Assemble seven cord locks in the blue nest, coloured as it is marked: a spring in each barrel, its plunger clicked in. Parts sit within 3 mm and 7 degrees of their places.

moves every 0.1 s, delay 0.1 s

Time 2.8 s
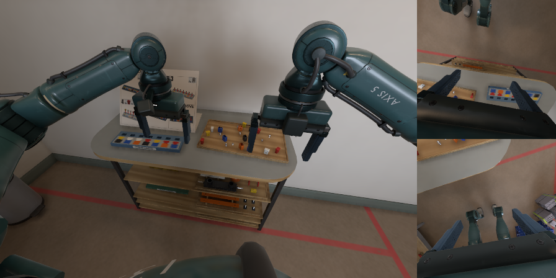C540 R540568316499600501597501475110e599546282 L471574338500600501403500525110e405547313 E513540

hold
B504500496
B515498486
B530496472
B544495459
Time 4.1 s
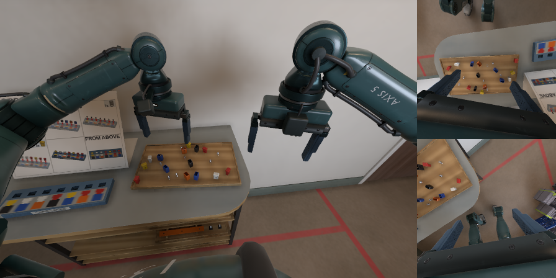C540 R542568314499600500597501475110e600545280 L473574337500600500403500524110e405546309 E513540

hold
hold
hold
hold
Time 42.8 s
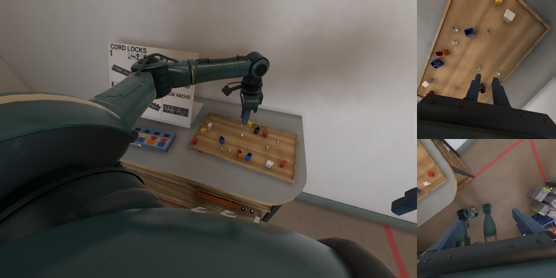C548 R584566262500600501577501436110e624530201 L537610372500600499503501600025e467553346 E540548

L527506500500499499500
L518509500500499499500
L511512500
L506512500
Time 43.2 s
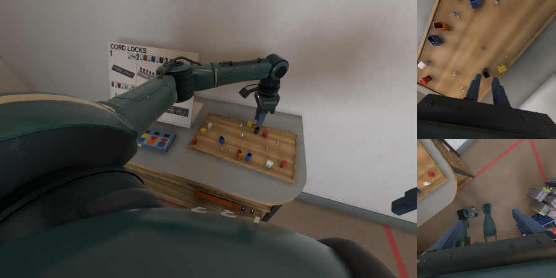C548 R584566262500600501577501436110e624530201 L550612371500600499501501600025e480553343 E540548

L502510500
L500506500
hold
L500501500
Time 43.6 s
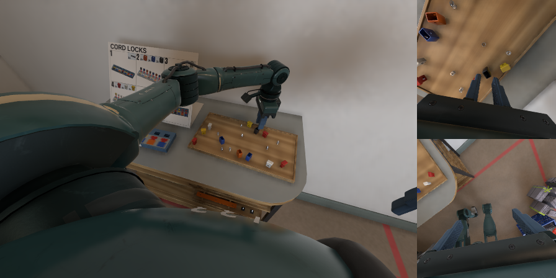C548 R584566262500600501577501436110e625530201 L552616371500600500500500600025e482555342 E540548

hold
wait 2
L499501500500487500497
L498502500500474500507
L498503500500468500500
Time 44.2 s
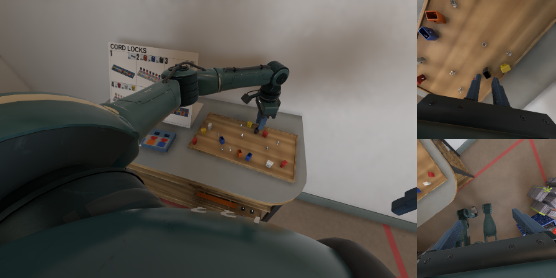C548 R584566262500600501577501436110e625530201 L551616371500600500494500600022e482556342 E540548

L499502500500468500500
L499502500500468500500e499500500
L499502500500470500500
L499503500500478500500
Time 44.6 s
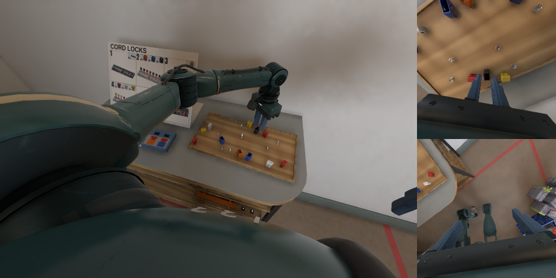C548 R584566262500600501577501436110e625530201 L551617371500600500455500589022e482557342 E540548

L499505500500487500500
L500507500
L500510500
L500509500500500500500
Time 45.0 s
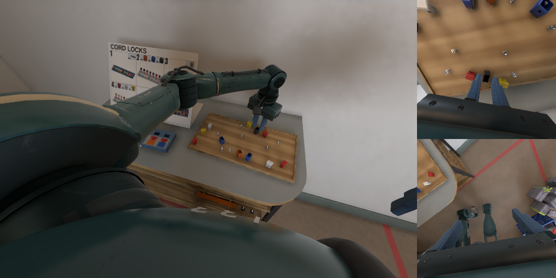C548 R584566262500600501577501436110e625530201 L550619371500600500432500573022e482558342 E540548

L500507500
L500504500
L500502500500500500478
hold
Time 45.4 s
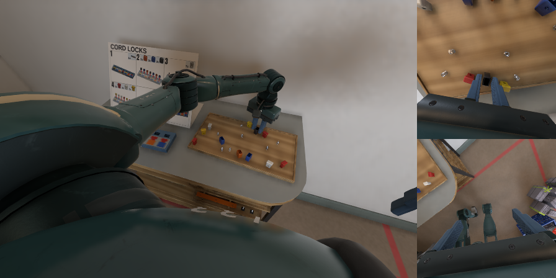C548 R584566262500600501577501436110e625530201 L550623371500600500432500573022e482560341 E540548

hold
hold
L500499500
L500495500
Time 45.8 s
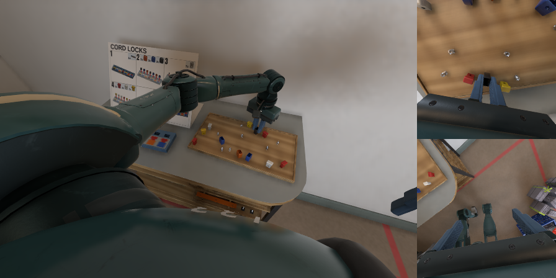C548 R584566262500600501577501436110e625530201 L550623371500600500432500573014e482560341 E540548

L500489500
L500482500
L500478500
L500480500
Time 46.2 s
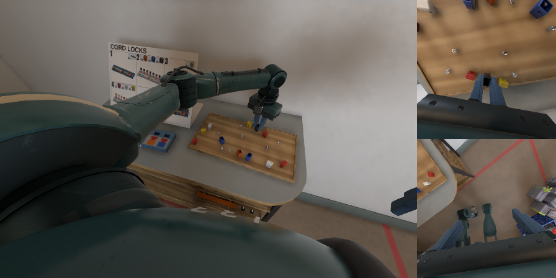C548 R584566262500600501577501436110e625530201 L550617371500600500432500573014e481558342 E540548

L500486500
L500493500
L500498500
hold
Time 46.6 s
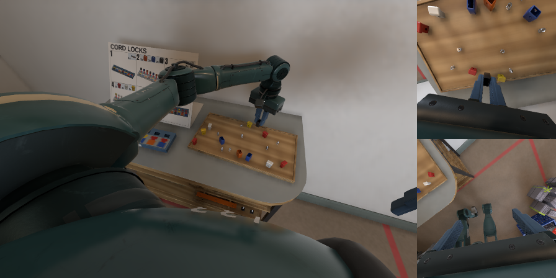C548 R584566262500600501577501436110e625530201 L550612371500600500432500573014e481555342 E540548

hold
L495496500500501500500
L489493500500503500500
L479493500500505500500e476495507
L470497500499507500500
L458499501499510500500
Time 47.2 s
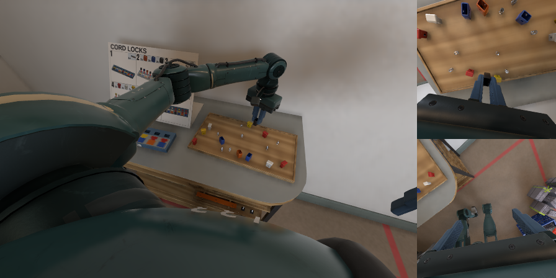C548 R584566262500600501577501436110e625530201 L546610371500600500435500576014e476554344 E540548

L450500500499512500500
L443501500500513500500
L439500501500514501500
L436500501499515501500
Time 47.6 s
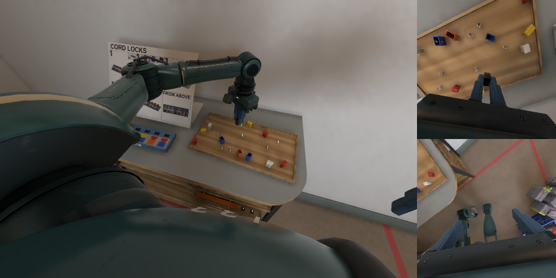C548 R584566262500600501577501436110e625530201 L526609372501600501448500585014e455554346 E540548

L436500501499515500500
L436501501499515500500
L437500502500515500500
L436500502500515500500
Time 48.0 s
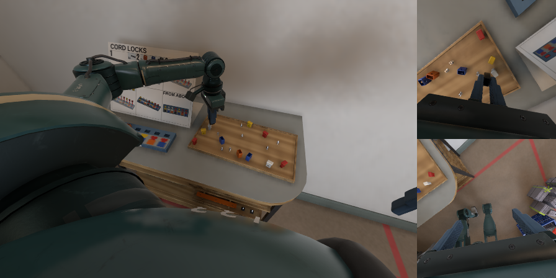C548 R584566262500600501577501436110e625530201 L500609372500600500467500595014e431551341 E540548

L437500501500514500500
L436500501499514500500
L437500501499515500500
L437500502500515500500
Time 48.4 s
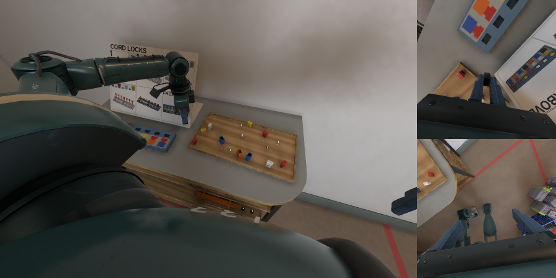C548 R584566262500600501577501436110e625530201 L473609373500600500488500599014e411545330 E540548

L438500502500515500500
L439500502500514501500
L444500502501513501500e480487476
L451500501501512500500
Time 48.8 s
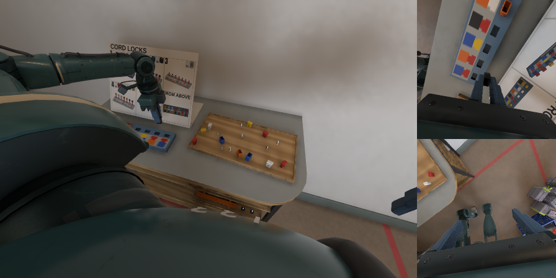C548 R584566262500600501577501436110e625530201 L447609374500600500510500600014e399537318 E540548

L458501501500510500500
L467505501500508500500
L477509501500505500500
L485512500500503500500
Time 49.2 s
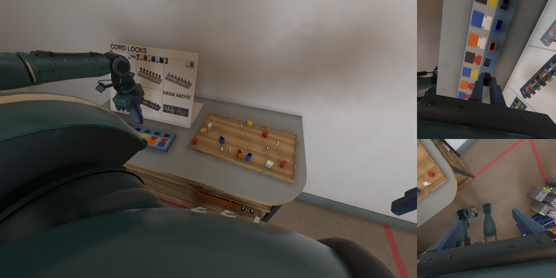C548 R584566262500600501577501436110e625530201 L429610374500600500525500597014e394533311 E540548

L491513500500502501500
L497511500
L500508500
hold
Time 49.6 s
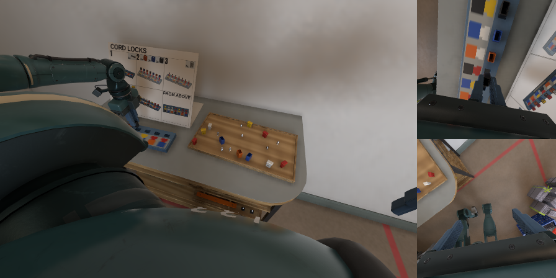C548 R584566262500600501577501436110e625530201 L424615374500600500528500596014e394533311 E540548

L500502500
hold
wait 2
L499503501
L499505502
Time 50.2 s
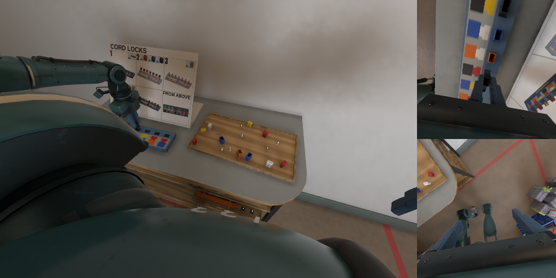C548 R584566262500600501577501436110e625530201 L424616374499600500528500596014e394534311 E540548

L499507501
L500506500
L500507500
L500507500
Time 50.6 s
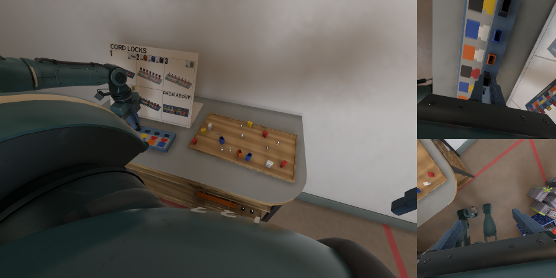C548 R584566262500600501577501436110e625530201 L424619374499600500528500596014e394534312 E540548

L500508500
L500508500
L500506500
L500504500
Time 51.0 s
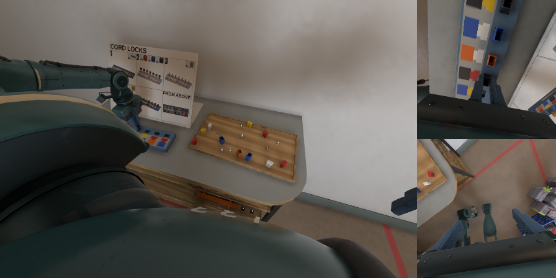C548 R584566262500600501577501436110e625530201 L424622374500600500528500596014e395535313 E540548

L500503500
hold
hold
L500503500500500499514
L500503500500500499511
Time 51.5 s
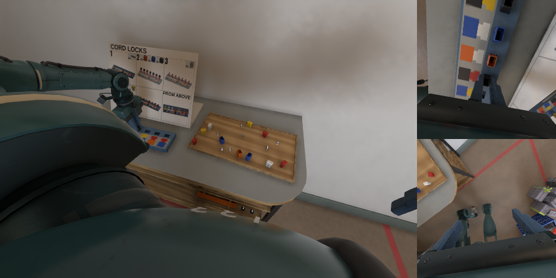C548 R584566262500600501577501436110e624530202 L424622375499600500528500596014e395535314 E540548

L500501501500500500500
L500500500
L500496500
L500491500
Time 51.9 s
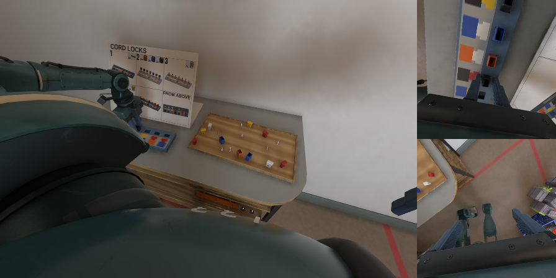C548 R584566262500600501577501436110e625530201 L424623375500600500528500596025e395535313 E540548

L503483500500501500500
L508478498500502500500
L516476497500505500500
L526478495500508500500
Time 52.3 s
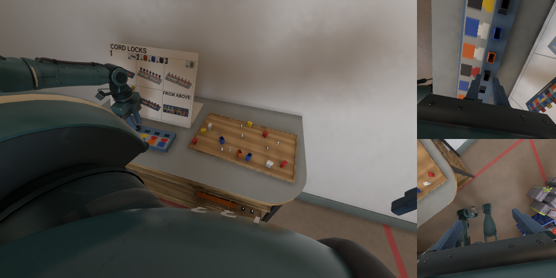C548 R584566262500600501577501436110e625530201 L426617374500600500529500596025e394534312 E540548

L537483493500510500500
L548490490500513500500
L555496489500515500500
L561499487499517500500
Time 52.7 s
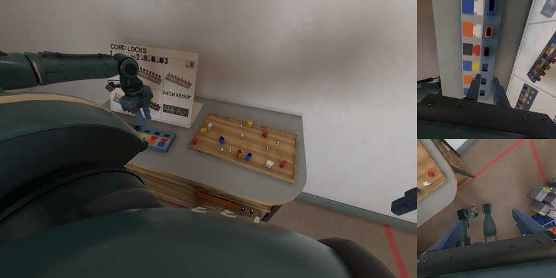C548 R584566262500600501577501436110e625530201 L440610371500600501542500591025e395535314 E540548

L564500487499518500500
L565500487500519499500
L566500486500519499500
L566500486500519500500e538518531
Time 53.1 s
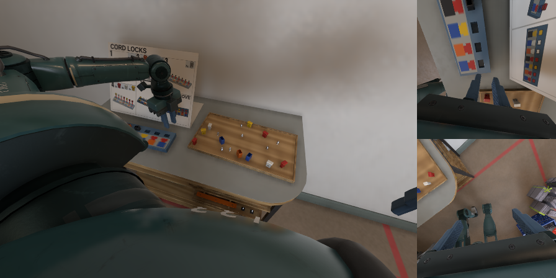C548 R584566262500600501577501436110e625530201 L466609366500600500564500577025e405541325 E540548

L564500487500518500500e543515530
L560500489500517500500
L554501489500515500500
L547500490500513500500
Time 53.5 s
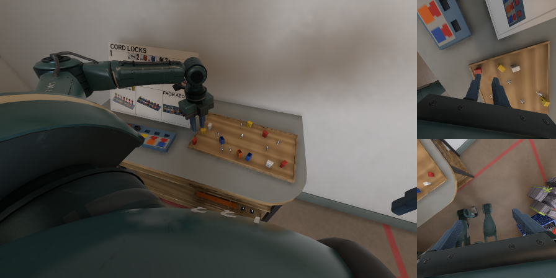C548 R584566262500600501577501436110e624530201 L493609361500600500582500558025e422548337 E540548

L539502492500511499500
L529506495500508499500
L518510496500505500500
L511513498500503500500
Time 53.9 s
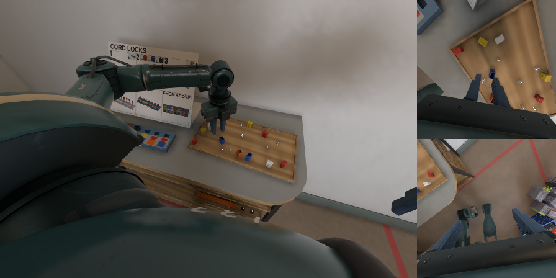C548 R584566262500600501577501436110e624530201 L510610357500600500590500544025e436553343 E540548

L506512499
L502509500
L500505500
L500503500
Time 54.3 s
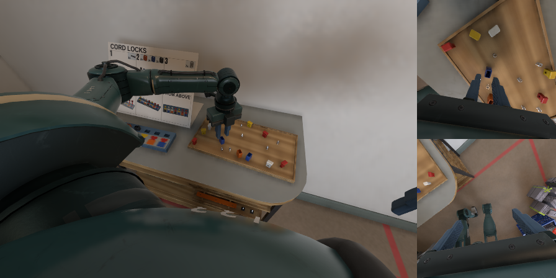C548 R584566262500600501577501436110e624530201 L513615357500600500591500542025e439555343 E540548

L500502500
hold
hold
hold
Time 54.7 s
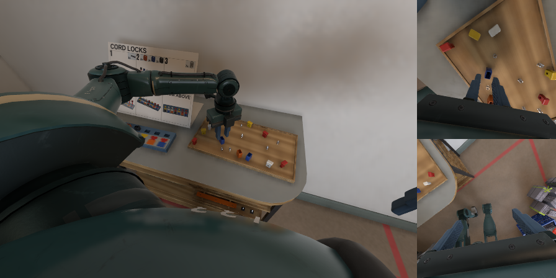C548 R584566262500600501577501436110e625530201 L513616357500600500591500542025e439555343 E540548

L500504502
L501508505
L501512504
L500512502
L500509500
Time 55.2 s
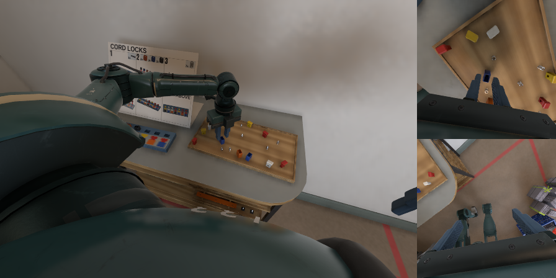C548 R584566262500600501577501436110e625530201 L513619358500600500591500542025e440556343 E540548

L500507500
hold
L500502500
hold
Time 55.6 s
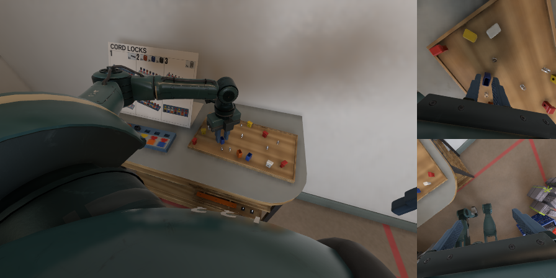C548 R584566262500600501577501436110e625530201 L513622358500600500591500542025e440557343 E540548

L500500500500500500475
hold
hold
L500500500
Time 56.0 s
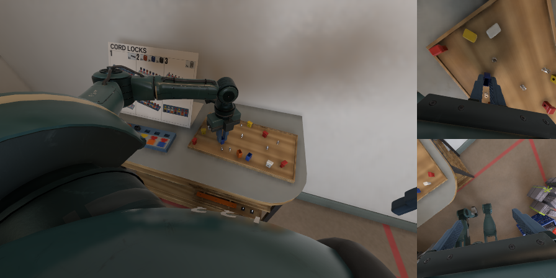C548 R584566262500600501577501436110e624530201 L513622358500600500591500542015e440557343 E540548

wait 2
L500497500
L500492500
L500485500
L500480500e498489502
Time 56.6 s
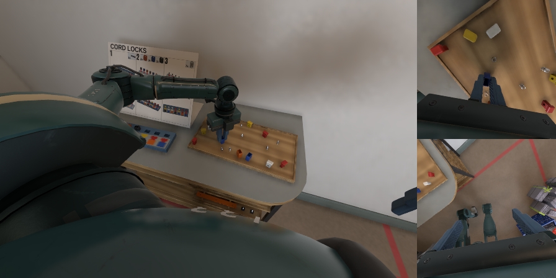C548 R584566262500600501577501436110e624530201 L513621358500600500591500542014e440557343 E540548

L500479500
L500483500
L500490500
L500496500
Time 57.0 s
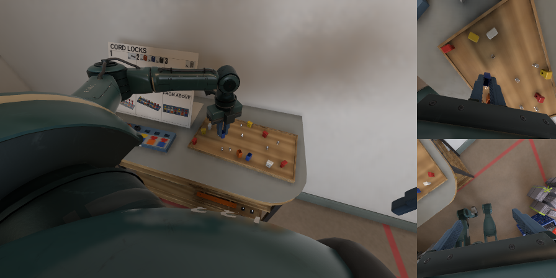C548 R584566262500600501577501436110e624530201 L513613358500600500591500542014e439553343 E540548

hold
hold
L495496501500499500500
L490492502500497500500
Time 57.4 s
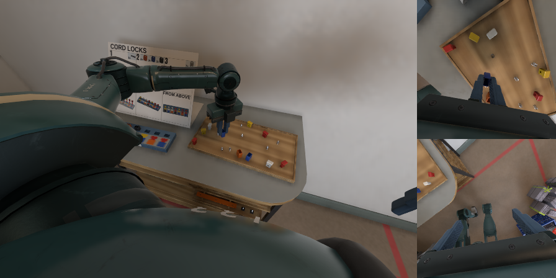C548 R584566262500600501577501436110e625530201 L513612358500600500591500542014e439553343 E540548

L481492503500494500500
L473496504500492500500
L463499506500489500500
L456500508500486500500
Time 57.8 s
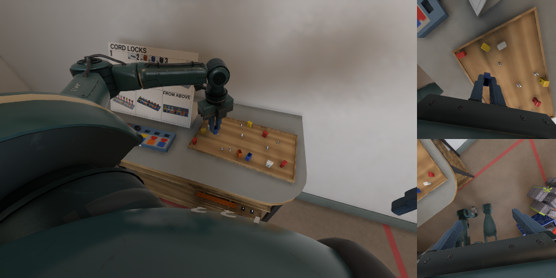C548 R584566262500600501577501436110e624530201 L504609360500600500587500550014e433551342 E540548

L448500509499483500500
L445500509499482500500
L442500509500481500500
L443500510500482500500
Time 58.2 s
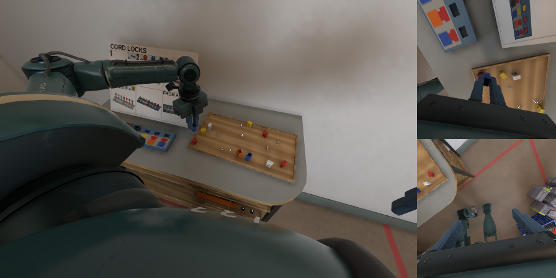C548 R584566262500600501577501436110e625530201 L482609363500600500572500569014e416547334 E540548

L442500510500482501500
L443500510500482501500
L445501510500482501500
L448500509500483500500
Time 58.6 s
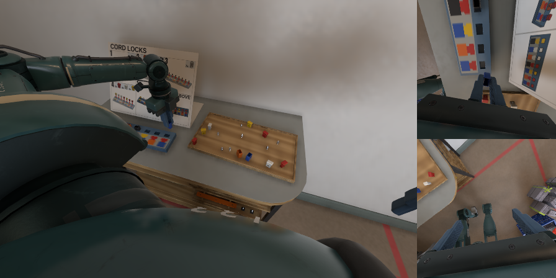C548 R584566262500600501577501436110e625530201 L458609367500600500551500586014e402540322 E540548

L455501508500486500500
L461501507500488500500
L471506505500491500500
L478510504500493501500
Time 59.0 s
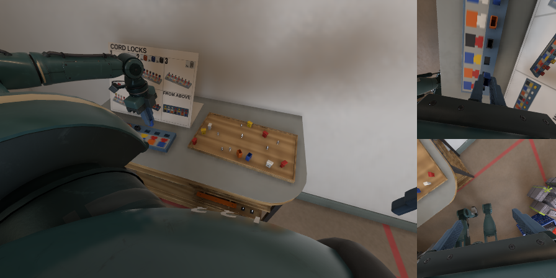C548 R584566262500600501577501436110e625530201 L440609370500600500534500594014e396534314 E540548

L487513502500496501500
L493513501501497500500
L497511500
L499507500
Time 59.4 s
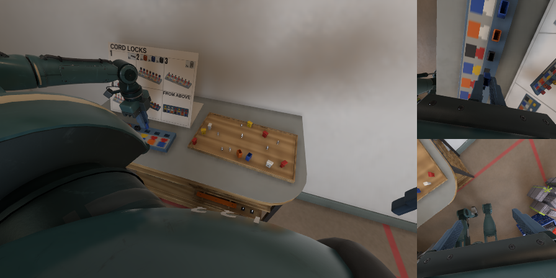C548 R584566262500600501577501436110e625530201 L435615371500600500528500596014e395534313 E540548

L501503501
L500502500
hold
hold
